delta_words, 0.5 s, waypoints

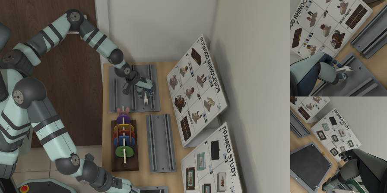R -63 1264 658, 0 100 0, 100 0 7, 81, tips 13 -10 103, 18 89 104, 3 90 105, -11 90 102. L 18 1476 1265, 1 100 0, -99 1 -15, 12, tips 12 -22 104, 13 -56 105, 5 -37 62, -8 -34 55. Base. Camera 1522, 1 76 65, 100 -1 0

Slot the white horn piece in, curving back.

R right 0 tipaway 0 L right 0 close 8t500493500i500504500m500500499r500500500 B500500500
